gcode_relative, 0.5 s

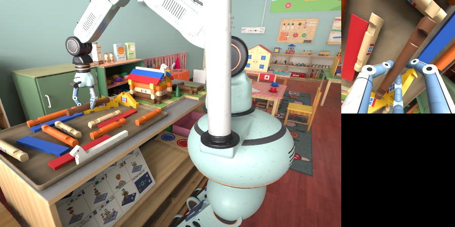R 538 132 888, 0 0 -100, 100 1 0, 29, tips 0 -20 148, 21 12 147, -21 12 147. Base. Camera -218 603 1197, 51 -76 -40, -83 -56 1

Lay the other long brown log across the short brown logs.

G91 G1 X-12.6 Y-49.3 Z81.5 A0.0 B-0.1 C5.4 S14.4
